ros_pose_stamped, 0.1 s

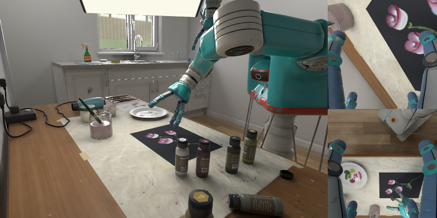R 338 -43 331, 0 0 -100, 0 100 0, 126, tips 0 -73 123, 72 0 123, 0 72 123, -72 0 123. L 499 262 102, 57 34 -75, -39 -69 -61, 126, tips 0 73 123, 73 0 123, 0 -72 123, -72 0 123. Camera 393 929 316, 14 -95 -28, -99 -16 2
right_pose: {position: {x: 0.3385, y: -0.0431, z: 0.3310}, orientation: {x: 0.001, y: -1.000, z: 0.000, w: 0.001}}
right_gripper: {position: 0.1261}
right_thumb: {thumb_x: 0.0000, thumb_y: -0.0726, thumb_z: 0.1232}
right_index: {index_x: 0.0724, index_y: 0.0000, index_z: 0.1233}
right_middle: {middle_x: 0.0000, middle_y: 0.0724, middle_z: 0.1233}
right_ring: {ring_x: -0.0724, ring_y: 0.0000, ring_z: 0.1233}
left_pose: {position: {x: 0.4988, y: 0.2620, z: 0.1023}, orientation: {x: -0.889, y: 0.287, z: -0.236, w: 0.266}}
left_gripper: {position: 0.1261}
left_thumb: {thumb_x: 0.0000, thumb_y: 0.0726, thumb_z: 0.1230}
left_index: {index_x: 0.0729, index_y: 0.0000, index_z: 0.1231}
left_middle: {middle_x: 0.0000, middle_y: -0.0725, middle_z: 0.1232}
left_ring: {ring_x: -0.0724, ring_y: 0.0000, ring_z: 0.1231}

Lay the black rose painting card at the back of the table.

right_pose: {position: {x: 0.3384, y: -0.0430, z: 0.3311}, orientation: {x: 0.000, y: -1.000, z: 0.000, w: 0.001}}
left_pose: {position: {x: 0.4785, y: 0.2638, z: 0.0934}, orientation: {x: -0.916, y: 0.229, z: -0.243, w: 0.222}}
left_thumb: {thumb_x: 0.0000, thumb_y: 0.0732, thumb_z: 0.1236}
left_index: {index_x: 0.0723, index_y: 0.0000, index_z: 0.1236}
left_middle: {middle_x: 0.0000, middle_y: -0.0726, middle_z: 0.1237}
